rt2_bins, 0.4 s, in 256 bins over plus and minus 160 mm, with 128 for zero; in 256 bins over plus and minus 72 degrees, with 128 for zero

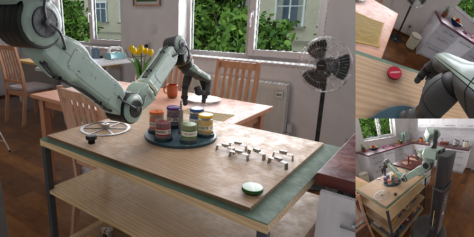R 806 102 130, 1 6 -100, 96 -27 0, 48, tips 19 10 149, 20 101 150, 8 53 90, -13 48 79. Base. Camera -305 -811 457, 71 65 -27, 67 -74 1

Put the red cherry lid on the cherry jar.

0 179 151 102 136 126 136 150 128 128 128 128 128 128 128 128 128 128 128 128 128 128 128
